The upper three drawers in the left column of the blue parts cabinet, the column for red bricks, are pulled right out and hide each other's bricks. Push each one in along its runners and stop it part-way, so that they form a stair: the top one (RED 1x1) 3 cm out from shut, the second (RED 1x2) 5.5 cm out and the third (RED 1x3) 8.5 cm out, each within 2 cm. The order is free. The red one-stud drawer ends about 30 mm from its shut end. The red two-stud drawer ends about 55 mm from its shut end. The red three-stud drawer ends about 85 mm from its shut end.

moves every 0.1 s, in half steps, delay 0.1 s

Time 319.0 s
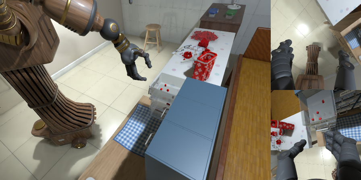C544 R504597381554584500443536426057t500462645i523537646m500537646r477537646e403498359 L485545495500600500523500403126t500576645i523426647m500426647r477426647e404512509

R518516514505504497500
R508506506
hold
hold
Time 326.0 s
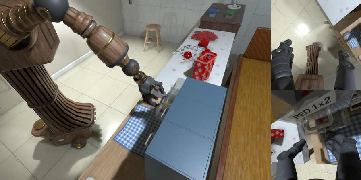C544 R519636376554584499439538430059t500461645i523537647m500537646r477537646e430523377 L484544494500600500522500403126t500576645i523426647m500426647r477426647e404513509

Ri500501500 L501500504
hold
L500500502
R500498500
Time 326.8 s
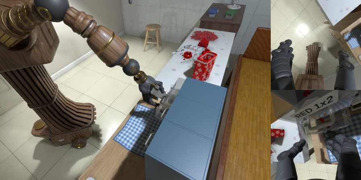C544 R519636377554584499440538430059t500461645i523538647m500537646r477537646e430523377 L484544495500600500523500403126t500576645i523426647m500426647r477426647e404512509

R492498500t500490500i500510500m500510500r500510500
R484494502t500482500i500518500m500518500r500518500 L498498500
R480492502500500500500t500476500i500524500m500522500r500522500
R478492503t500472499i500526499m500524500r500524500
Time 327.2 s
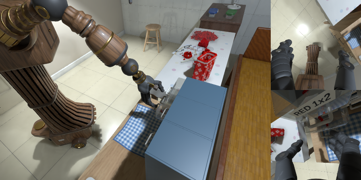C544 R517636377554584500440538430083t500450645i523551647m500550647r477550647e430522376 L484544495500600500523500403126t500576645i523426647m500426647r477426647e404512509

R476494503t500479499i500515500m500520499r500520499
R471488500t500486499i500509500m500512500r500512500
R455478492t500495500i500505500m500505500r500505500
R444468486500502500500t500498500
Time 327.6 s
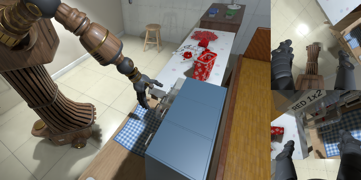C544 R512633377554584499440538430126t500425645i523572647m500574646r477574646e427519373 L484544495500600500523500403126t500576645i523426647m500426647r477426647e404512509

R438462479
R433454468
R432452462500500502500
R445458465
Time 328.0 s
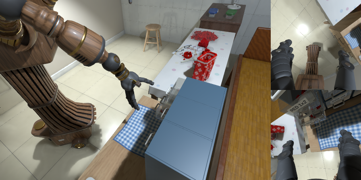C544 R498624371554584499439538431126t500424645i523574647m500574647r477574647e412514355 L484544495500600500523500403126t500576645i523426647m500426647r477426647e404512509

R458464467
R464468469498500502500
R472476478
R480484484
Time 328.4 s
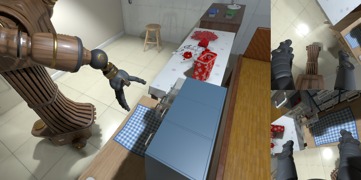C544 R488616364553585499439538430126t500424645i523574647m500574647r477574647e391525333 L484544495500600500523500403126t500576645i523426647m500426647r477426647e404512509

R490492492
hold
L500500502
hold
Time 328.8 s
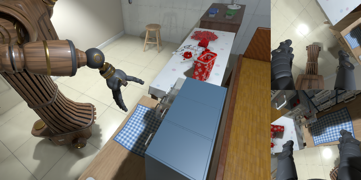C544 R487615363553585499439537430126t500424645i523574647m500574647r477574647e384536327 L484544495500600500523500403126t500576645i523426647m500426647r477426647e404512509

hold
hold
hold
hold
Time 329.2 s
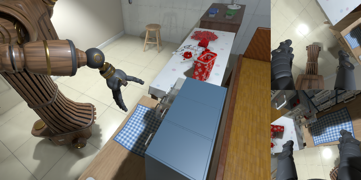C544 R486615363553585499439537430126t500424645i523574647m500574647r477574647e384535327 L484544495500600500523500403126t500576645i523426647m500426647r477426647e404512509

hold
hold
hold
hold
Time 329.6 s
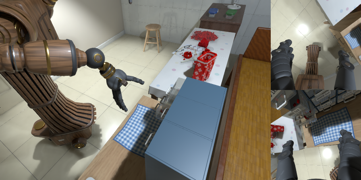C544 R487615363553585499439537430126t500424645i523574647m500574647r477574647e384535327 L484544495500600500523500403126t500576645i523426647m500426647r477426647e404512509

hold
hold
hold
hold
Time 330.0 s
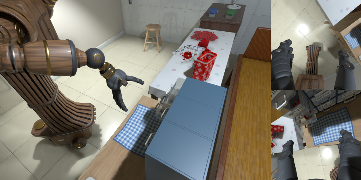C544 R487615363553585499439537430126t500424645i523574647m500574647r477574647e384535327 L484544495500600500523500403126t500576645i523426647m500426647r477426647e404512509

done
